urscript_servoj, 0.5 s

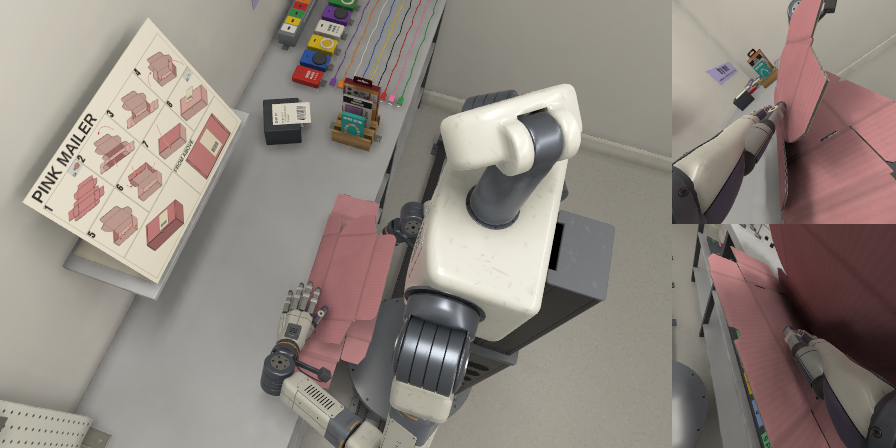R joints -36 16 -19 105 32 -26 -43, 233 -99 736, 10 8 -99, 72 68 13, 30, tips 55 104 74, 27 144 97, 5 154 101, -18 144 98, -39 121 88. L joints -9 28 -20 94 78 -62 -86, 330 126 785, 2 -28 -96, -9 96 -28, 30, tips 58 -103 75, 27 -144 97, 4 -153 102, -18 -145 98, -40 -121 88. Torso joints 841. Base. Camera 164 412 2122, 13 -40 -91, -94 -33 1
servoj([-0.6329, 0.2827, -0.3310, 1.8296, 0.5649, -0.4559, -0.7432]) # right
rq_move(175) # right
set_thumb([0.055, 0.104, 0.074]) # right
set_index([0.027, 0.144, 0.097]) # right
set_middle([0.005, 0.154, 0.101]) # right
set_ring([-0.018, 0.144, 0.098]) # right
set_little([-0.039, 0.121, 0.088]) # right
servoj([-0.1580, 0.4833, -0.3422, 1.6381, 1.3698, -1.0776, -1.5083]) # left
rq_move(174) # left
set_thumb([0.058, -0.103, 0.075]) # left
set_index([0.027, -0.144, 0.097]) # left
set_middle([0.004, -0.153, 0.102]) # left
set_ring([-0.018, -0.145, 0.098]) # left
set_little([-0.040, -0.121, 0.088]) # left
set_torso([0.841])
set_base([0.000, 0.000, 0.0000])

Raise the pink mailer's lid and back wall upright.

servoj([-0.6311, 0.2536, -0.3086, 1.8254, 0.5256, -0.5088, -0.7253]) # right
rq_move(215) # right
set_index([0.027, 0.143, 0.097]) # right
set_middle([-0.001, 0.141, 0.114]) # right
set_ring([-0.018, 0.143, 0.099]) # right
set_little([-0.040, 0.123, 0.085]) # right
servoj([-0.1566, 0.4827, -0.3434, 1.6376, 1.3670, -1.0771, -1.5104]) # left
set_thumb([0.058, -0.103, 0.076]) # left
set_index([0.026, -0.143, 0.098]) # left
set_middle([0.004, -0.153, 0.103]) # left
set_little([-0.040, -0.123, 0.085]) # left
